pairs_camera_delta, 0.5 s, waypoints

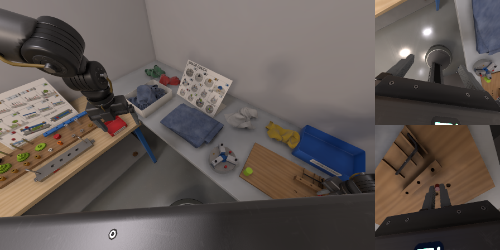R 660 343 610, 0 60 80, 44 72 -54, 12. L -259 0 489, 0 60 80, 96 -22 16, 110. Base. Camera 760, 0 -60 -80

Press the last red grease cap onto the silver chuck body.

R: position x=-32 y=-54 z=-12 grip=-12 | L: position x=+0 y=+0 z=+0 | base forward=+0 left=+0 turn_left=+0.0
